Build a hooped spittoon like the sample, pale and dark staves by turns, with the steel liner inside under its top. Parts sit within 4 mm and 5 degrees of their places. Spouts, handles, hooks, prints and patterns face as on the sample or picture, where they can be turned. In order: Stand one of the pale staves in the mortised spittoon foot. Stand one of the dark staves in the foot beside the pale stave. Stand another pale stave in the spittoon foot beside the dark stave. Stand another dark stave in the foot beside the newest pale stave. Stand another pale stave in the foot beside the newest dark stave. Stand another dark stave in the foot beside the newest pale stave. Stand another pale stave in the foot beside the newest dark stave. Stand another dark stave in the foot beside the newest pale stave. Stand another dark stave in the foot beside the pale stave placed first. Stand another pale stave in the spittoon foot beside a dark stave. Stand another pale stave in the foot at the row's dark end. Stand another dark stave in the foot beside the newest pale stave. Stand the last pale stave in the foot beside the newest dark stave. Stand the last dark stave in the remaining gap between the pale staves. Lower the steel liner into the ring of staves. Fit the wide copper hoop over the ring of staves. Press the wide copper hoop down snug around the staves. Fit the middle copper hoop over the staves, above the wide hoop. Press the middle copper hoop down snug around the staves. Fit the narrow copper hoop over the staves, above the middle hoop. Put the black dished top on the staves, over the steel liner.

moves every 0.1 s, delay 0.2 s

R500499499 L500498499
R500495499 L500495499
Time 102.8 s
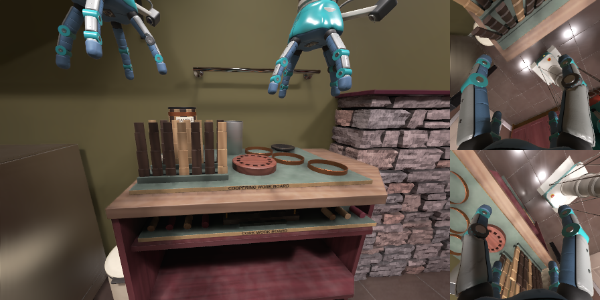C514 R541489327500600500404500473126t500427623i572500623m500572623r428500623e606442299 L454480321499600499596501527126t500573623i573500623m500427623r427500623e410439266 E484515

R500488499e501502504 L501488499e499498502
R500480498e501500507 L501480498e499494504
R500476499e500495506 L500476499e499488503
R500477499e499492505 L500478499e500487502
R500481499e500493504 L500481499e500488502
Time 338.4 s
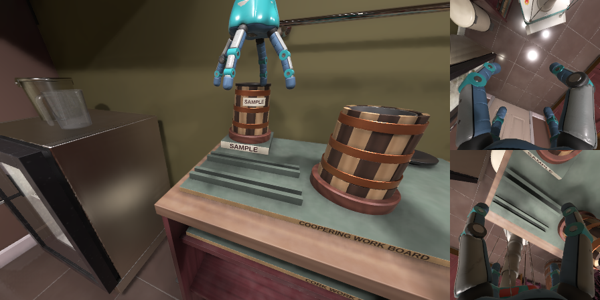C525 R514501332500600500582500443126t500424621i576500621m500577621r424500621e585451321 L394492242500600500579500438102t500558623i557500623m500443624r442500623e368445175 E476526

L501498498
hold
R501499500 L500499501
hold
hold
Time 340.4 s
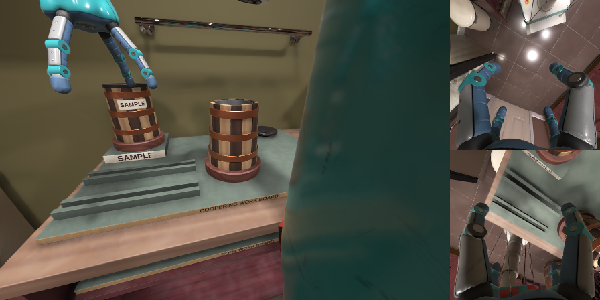C525 R451501320500600500600500501126t500424621i576500621m500577621r424500621e515451353 L404492178500600500600500495102t500558623i557500623m500443624r442500623e421445109 E440526

hold
R502496501500501500500i499500500m500499500
R505493504500502500500
R513494512500505500500
R522498522500509500500
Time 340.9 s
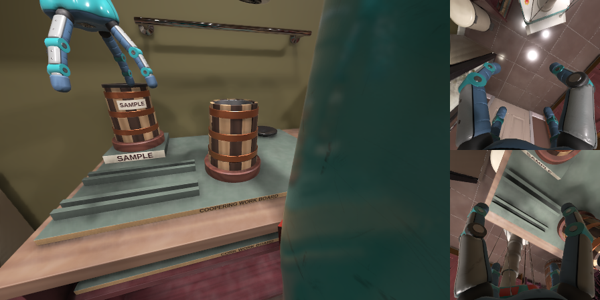C525 R452499321500600500600500500126t500424621i576500621m500576621r424500621e516451353 L404492178500600500600500495102t500558623i557500623m500443624r442500623e422445109 E440526

R532502532500514500500
R540505540500517500500i501500500
R545506544500518500500
R547505546500519500500
R547504546500518500500
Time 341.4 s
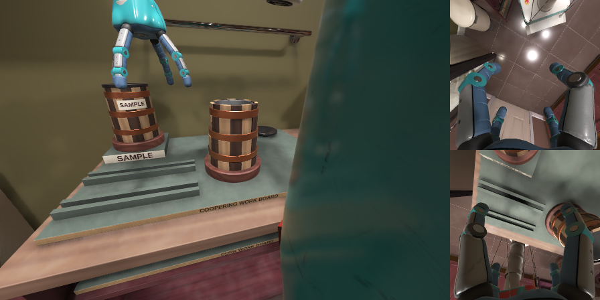C525 R470501339499600500597500474126t500424621i576500621m500576621r424500621e539451358 L404492178500600500600500495102t500558623i557500623m500443624r442500623e422445109 E440526

R547504546500518499500
R546504546500518499500
R546504545500518500500
R545506543501518500500
R542510540501519500500
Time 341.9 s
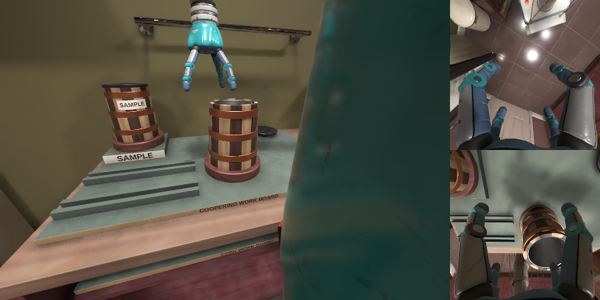C525 R495504363500600499582500443126t500424621i576500621m500576621r424500621e567450354 L404492178500600500600500495102t500558623i557500623m500443624r442500623e422445109 E440526

R539520536500523499500
R536530534500528499500
R536537535500533500500
R536539536500536500500
R536538539500537500500
